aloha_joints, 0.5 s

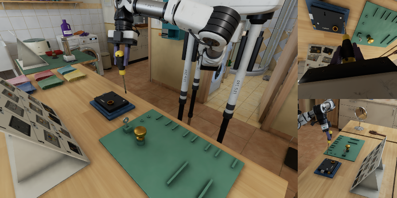R joints -18 119 71 107 76 104 74, 613 -270 240, 34 9 -94, -24 97 0, 33. Torso joints 599. Base. Camera 1050 165 435, -70 -48 -52, -56 83 -1
[-0.323, 2.077, 1.240, 1.871, 1.332, 1.814, 1.292, 0.30, 0.599, 0.000, 0.000, 0.000]

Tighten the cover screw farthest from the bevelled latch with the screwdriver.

[-0.265, 2.024, 1.266, 1.981, 1.469, 1.815, 1.244, 0.00, 0.598, 0.000, 0.000, 0.000]
